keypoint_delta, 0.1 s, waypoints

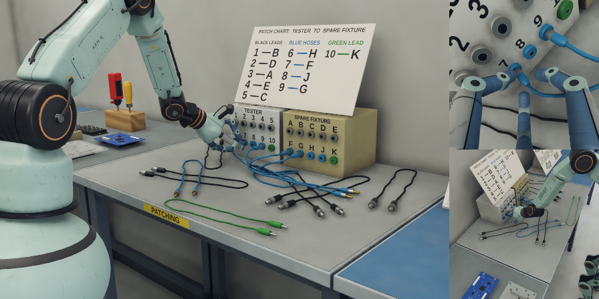R 20 362 1416, 68 59 44, -30 77 -56, 33, tips 0 -22 147, 22 13 147, -23 13 148. Base. Camera 415, -1 26 97, 100 4 0

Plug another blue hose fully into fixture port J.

R494496495499504495501496501t500500500i497498499m503498499 B499500500
